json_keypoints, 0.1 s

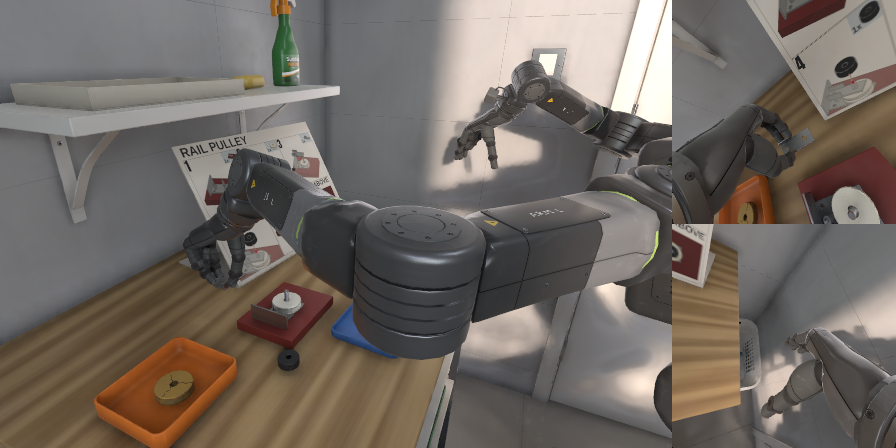R 566 -85 184, 0 0 -100, 100 0 0, 96, tips 15 -12 123, 21 106 124, 4 106 125, -13 107 122, -28 104 102. L 499 607 75, 0 1 -100, -85 -53 0, 21, tips 15 -30 124, 23 -65 125, 6 -65 125, -10 -41 57, -22 -42 51. Base. Camera -93 742 419, 79 -48 -39, -52 -86 0
{"right": {"points": [566.5, -84.3, 303.9, 508.2, -84.6, 184.0, 624.2, -84.6, 183.8], "thumb": [15.0, -12.0, 123.1], "index": [21.1, 105.6, 124.2], "middle": [4.0, 106.3, 125.3], "ring": [-12.5, 106.7, 121.6], "little": [-28.1, 104.4, 102.2]}, "left": {"points": [499.6, 606.8, 194.6, 482.2, 596.7, 74.6, 516.7, 618.2, 74.7], "thumb": [14.8, -29.5, 123.5], "index": [23.5, -65.3, 125.2], "middle": [5.8, -65.1, 124.8], "ring": [-9.6, -41.3, 56.6], "little": [-21.8, -41.6, 51.4]}, "base": [0.0, 0.0, 0.000]}

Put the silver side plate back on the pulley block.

{"right": {"points": [566.3, -84.3, 304.0, 508.0, -84.5, 184.2, 624.0, -84.6, 183.8]}, "left": {"points": [466.2, 582.4, 212.7, 454.9, 576.1, 92.7, 477.3, 589.8, 92.7], "thumb": [17.2, -48.0, 117.2], "index": [21.8, -55.3, 122.4], "middle": [5.5, -56.4, 121.1], "ring": [-10.6, -42.2, 55.7], "little": [-21.2, -40.9, 52.1]}}
